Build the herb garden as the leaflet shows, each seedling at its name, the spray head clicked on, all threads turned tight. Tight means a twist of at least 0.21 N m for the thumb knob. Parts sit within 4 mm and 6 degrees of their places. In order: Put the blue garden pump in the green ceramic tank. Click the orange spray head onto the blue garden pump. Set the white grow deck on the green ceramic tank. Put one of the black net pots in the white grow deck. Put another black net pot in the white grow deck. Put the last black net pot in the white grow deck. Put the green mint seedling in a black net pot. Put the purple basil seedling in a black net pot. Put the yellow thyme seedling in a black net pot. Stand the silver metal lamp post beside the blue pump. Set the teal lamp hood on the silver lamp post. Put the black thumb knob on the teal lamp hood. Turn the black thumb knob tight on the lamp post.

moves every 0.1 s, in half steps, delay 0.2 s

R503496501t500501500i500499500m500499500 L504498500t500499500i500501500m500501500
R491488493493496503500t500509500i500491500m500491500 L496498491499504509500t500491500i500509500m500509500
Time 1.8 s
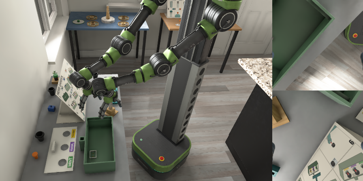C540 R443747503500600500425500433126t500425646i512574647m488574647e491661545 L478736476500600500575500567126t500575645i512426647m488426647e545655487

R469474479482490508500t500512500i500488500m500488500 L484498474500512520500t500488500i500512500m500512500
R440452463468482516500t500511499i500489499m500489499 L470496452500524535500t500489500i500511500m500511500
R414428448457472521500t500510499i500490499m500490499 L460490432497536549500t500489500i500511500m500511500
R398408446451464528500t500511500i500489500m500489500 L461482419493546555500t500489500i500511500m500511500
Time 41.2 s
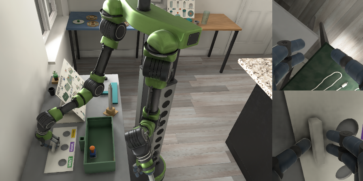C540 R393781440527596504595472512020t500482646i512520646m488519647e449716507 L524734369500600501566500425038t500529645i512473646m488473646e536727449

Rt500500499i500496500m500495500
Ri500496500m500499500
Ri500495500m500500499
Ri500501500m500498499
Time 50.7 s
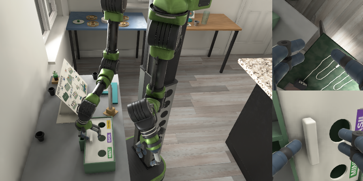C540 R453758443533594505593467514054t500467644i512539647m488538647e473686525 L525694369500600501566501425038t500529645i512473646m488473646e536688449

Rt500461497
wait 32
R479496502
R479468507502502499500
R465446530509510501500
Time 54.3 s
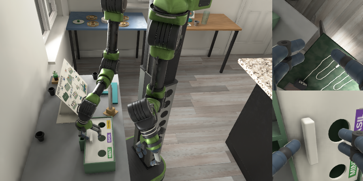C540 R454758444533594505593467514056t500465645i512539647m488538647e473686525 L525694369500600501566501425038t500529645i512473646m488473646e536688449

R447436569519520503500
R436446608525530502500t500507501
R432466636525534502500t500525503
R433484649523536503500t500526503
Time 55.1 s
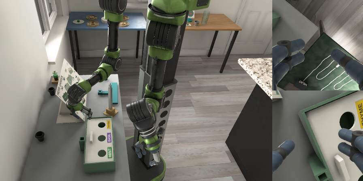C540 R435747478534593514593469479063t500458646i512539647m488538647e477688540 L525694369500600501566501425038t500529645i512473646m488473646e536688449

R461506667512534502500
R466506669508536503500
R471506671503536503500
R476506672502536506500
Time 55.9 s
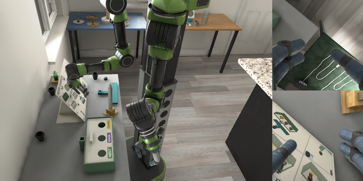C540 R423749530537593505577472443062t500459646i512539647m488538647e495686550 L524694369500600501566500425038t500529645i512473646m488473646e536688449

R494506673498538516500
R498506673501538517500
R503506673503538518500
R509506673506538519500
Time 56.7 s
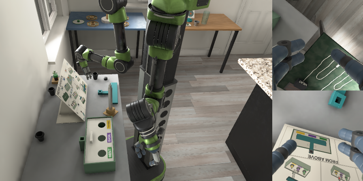C540 R422751587518598491549483415062t500459646i512539647m488538647e495686532 L524694369500600501566500425038t500529645i512473646m488473646e536688449

R541538656515538520500
R538554629516534517500
R525564589514526513500
R514554548512516508500
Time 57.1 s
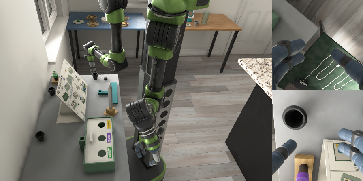C540 R428755614505600494530492405062t500459646i512539647m488538647e485687533 L524694369500600501566500425038t500529645i512473646m488473646e536688449

R507534521
R503514507
hold
hold
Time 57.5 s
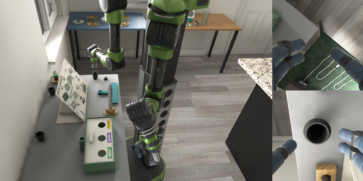C540 R431763623500600499521499402062t500459646i512539647m488538647e481687537 L524694369500600501566500425038t500529645i512473646m488473646e536688449

hold
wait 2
R500524500501502502500t500505500i500495500m500495500
R498548501
R498556501t500505500i500495500m500495500
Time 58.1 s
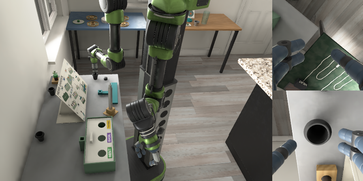C540 R431764623500600500521500402062t500459646i512539647m488538647e481687537 L524694369500600501566500425038t500529645i512473646m488473646e536688449

R498546501t500505500i500495500m500495500
R500526500t500505500i500495500m500495500
Rt500505500i500495500m500495500
Rt500506500i500495500m500494500
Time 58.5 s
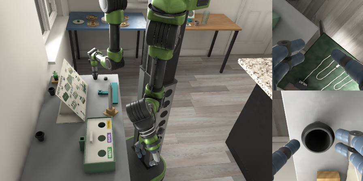C540 R430771623500600500520500402051t500465646i512533647m488533647e480687538 L524694369500600501566500425038t500529645i512473646m488473646e536688449

Rt500502499i500498499m500498499
Rt500506499i500495499m500496499
Rt500506498i500496499
R503498501i500495499m500496499
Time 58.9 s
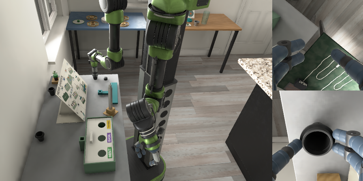C540 R430773623500600500520500402043t500469645i512530646m488528647e479687539 L524694369500600501566500425038t500529645i512473646m488473646e536688449

R503496501t500505499m500496499
Rt500505499m500496499
Rt500506499i500495499m500495499
hold
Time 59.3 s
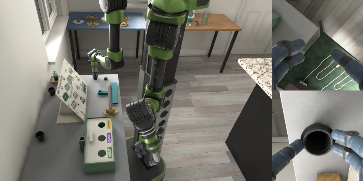C540 R430772623500600500520500402039t500472645i512528646m488527646e480687539 L524694369500600501566500425038t500529645i512473646m488473646e536688449

Rt500507499i500494499m500493499
Rt500508498i500493499
Rt500509498i500492499m500492499
R500488500t500510498m500491498
R502468499
R502432499497500499500
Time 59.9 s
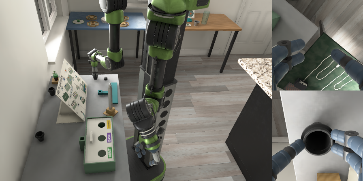C540 R430772623500600500520500402037t500473645i512527646m488527647e480687539 L524694369500600501566500425038t500529645i512473646m488473646e536688449

R502388499491500495500i500491498m500490498
R499352498488500492500
R497334493488500492500
R494330487488500492500
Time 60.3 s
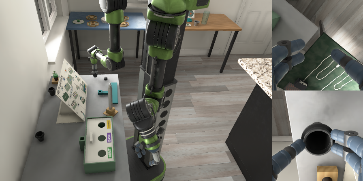C540 R430763623500600499520499402037t500473645i512527647m488527647e481687537 L524694369500600501566500425038t500529645i512473646m488473646e536688449

R493332479488500492500
R489334470488500492500
R484336457490500491500
R477348436492500492500
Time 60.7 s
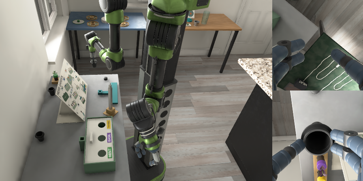C540 R430735621505600493520492402036t500473645i512527647m488526647e480687538 L524694369500600501566500425038t500529645i512473646m488473646e536688449

R466370410494500492500
R460404382496500491500
R457442360497500488500
R462474342500496489500
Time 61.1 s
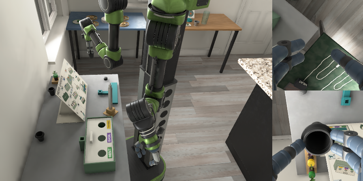C540 R426709611509599489520487403036t500473645i512527647m488526647e477688542 L524694369500600501566500425038t500529645i512473646m488473646e536688449

R472492334502494488500
R487498329501478493500
R500500328498456496500
R513500329497434497500
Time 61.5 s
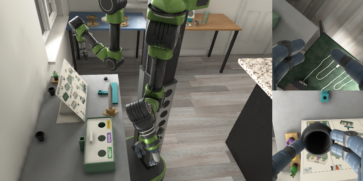C540 R419702586515598490520487403036t500473645i512527647m488526647e480688540 L524694369500600501566500425038t500529645i512473646m488473646e536688449

R522500329495424498500
R529500331496420500500
R534502331496418502500
R541502332498418501500
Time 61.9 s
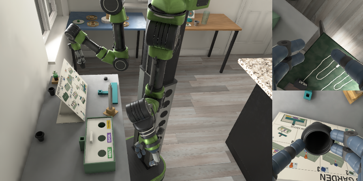C540 R420701557520598496549486414036t500473645i512527647m488526647e492686541 L524694369500600501566500425038t500529645i512473646m488473646e536688449

R548500333498418501500
R556500337497418503500
R561500339495418504500
R572502343493418505500
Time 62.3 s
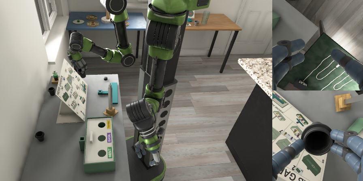C540 R426701529519598506583487446036t500473645i512527647m488526647e497685552 L524694369500600501566500425038t500529645i512473646m488473646e536688449

R583502349493420503500
R597504356490420502500
R607508365490420502500
R609530379489418500500
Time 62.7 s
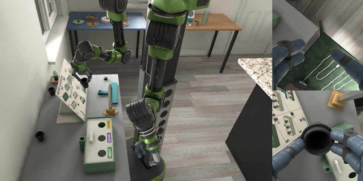C540 R436701503512598513599489491036t500473645i512527647m488526647e488686558 L524694369500600501566500425038t500529645i512473646m488473646e536688449

R604564397487418501500
R587602419487418499500
R568634440486418497500
R547654462483418496500
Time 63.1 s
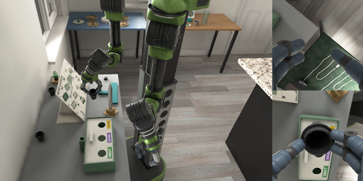C540 R453706481504599512592492537036t500473645i512527647m488526647e480686558 L524694369500600501566500425038t500529645i512473646m488473646e536688449

R530664478481420497500
R518648490481432497500
R510616498487454499500
R506574499491476499500
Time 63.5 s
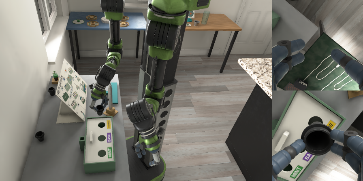C540 R462729472500600506565495576036t500473645i512527647m488526647e479684568 L524694369500600501566500425038t500529645i512473646m488473646e536688449

R503538501
hold
hold
hold
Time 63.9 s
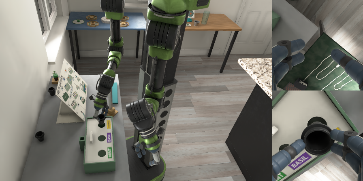C540 R464745472500600501548499588036t500473645i512527647m488526647e481682572 L524694369500600501566500425038t500529645i512473646m488473646e536688449

hold
hold
R504500498510498513500
R505502496518498523500
R506518493517498523500
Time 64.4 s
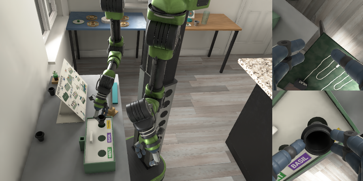C540 R463745472500600500548500588036t500473645i512527647m488526647e481682572 L524694369500600501566500425038t500529645i512473646m488473646e536688449

R503540497
R502558499
R501566502
R502556504500500500500
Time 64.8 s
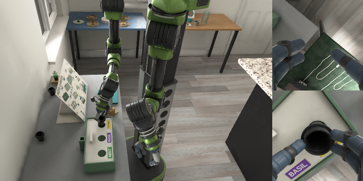C540 R464748471489599508547498588036t500473645i512527647m488526647e477684568 L524694369500600501566500425038t500529645i512473646m488473646e536688449

R502544504
R501524502
hold
hold
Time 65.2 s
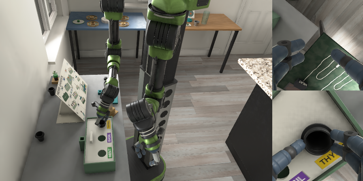C540 R464758471489599509547497588036t500473645i512527647m488526647e477684566 L524694369500600501566500425038t500529645i512473646m488473646e536688449

hold
R501500502t500507498i500494499m500493498
Rt500502499i500498499m500498499
Rt500499500i500501500m500501500
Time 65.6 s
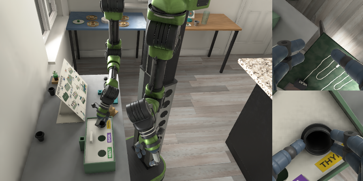C540 R464760471489599509547497588036t500473645i512527647m488526647e477684566 L524694369500600501566500425038t500529645i512473646m488473646e536688449

Rt500498500i500502500m500502500
Rt500497500i500503500m500504500
Rt500496500i500504500m500505500
Rt500489500i500510500m500512500
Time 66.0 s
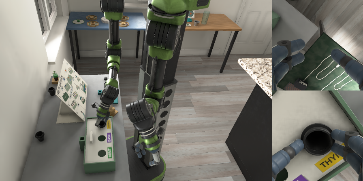C540 R464760471489599509547497588040t500471645i512529647m488528647e477684566 L524694369500600501566500425038t500529645i512473646m488473646e536688449

Rt500491501m500509500
hold
Rt500498500
R501498502
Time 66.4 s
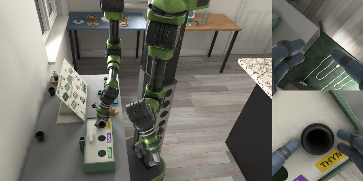C540 R464760471489599509547497588059t500461646i512537647m488538647e477684566 L524694369500600501566500425038t500529645i512473646m488473646e536688449

R501494502
R501486502
R501460502500502500500
R501430502500506500500
R499390503496520502500
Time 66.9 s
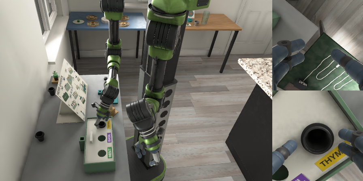C540 R464758471489599509547497588061t500460645i512539647m488538647e477684566 L524694369500600501566500425038t500529645i512473646m488473646e536688449

R496360506494536502500
R490340511493548503500
R480334519494554502500
R464340533494554502500
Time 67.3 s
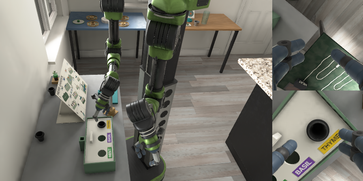C540 R463740471489599508558500581061t500460645i512539647m488539647e477684568 L524694369500600501566500425038t500529645i512473646m488473646e536688449

R447356549494554501500
R420392572494554501500
R397428590494556502500
R380464606496556502500
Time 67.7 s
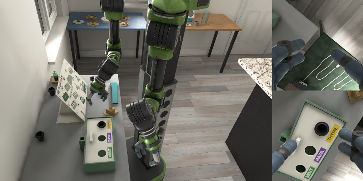C540 R455711478491599506582504556061t500460645i512539647m488539647e479684567 L524694369500600501566500425038t500529645i512473646m488473646e536688449

R374484611497554503500
R371496614496554502500
R371500614497554503500
R371502614497554503500
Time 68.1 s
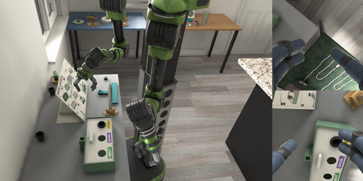C540 R437707494493600506595504531061t500460645i512539647m488539647e488683570 L524694369500600501566500425038t500529645i512473646m488473646e536688449

R371500614497554503500
R368500613497554503500
R368500613497554503500
R367502616497554503500
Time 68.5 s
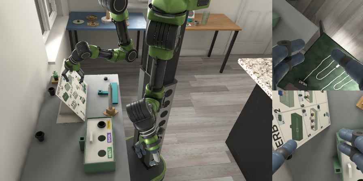C540 R416707512495600505600505500061t500460645i512539647m488539647e500683561 L525694369500600501566500425038t500529645i512473646m488473646e536688449

R368502618496554502500
R368500618496554502500
R370500617498554501500
R369500615498554501500
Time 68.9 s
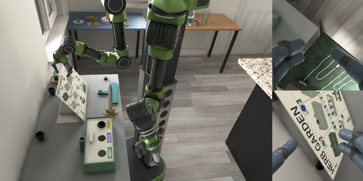C540 R394707531496600503595505469061t500460645i512539647m488539647e491686546 L524694369500600501566500425038t500529645i512473646m488473646e536688449

R371506614498556501500
R379528609498556501500
R392560599500556500500
R416602578500554500500
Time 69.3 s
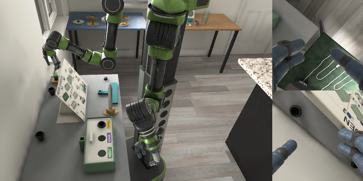C540 R369708552498600501578503438061t500460645i512539647m488539647e464687541 L524694369500600501566500425038t500529645i512473646m488473646e536688449

R438632557500554500500
R460654539498554501500
R474664524498554501500
R487670514500554500500
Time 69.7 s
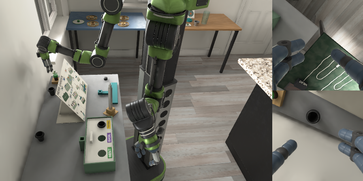C540 R357725563499600501558501419061t500460645i512539647m488539647e454685543 L524694369500600501566500425038t500529645i512473646m488473646e536688449

R493666509500552500500
R498640505500542500500
R500604504500530500500
R502560504500516500500
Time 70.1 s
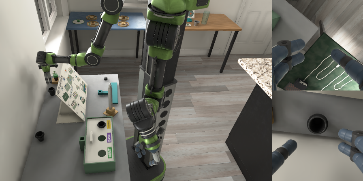C540 R355753565500600500530500405061t500460645i512539647m488539647e446682543 L524694369500600501566500425038t500529645i512473646m488473646e536688449

hold
R504506500
hold
hold
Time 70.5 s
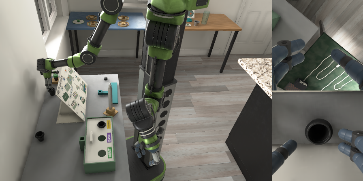C540 R354764566501600500521500402061t500460645i512539647m488539647e439679544 L524694369500600501566500425038t500529645i512473646m488473646e536688449

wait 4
R502498499
hold
hold
R501524497t500505500i500495500m500495500
R499546498501502502500
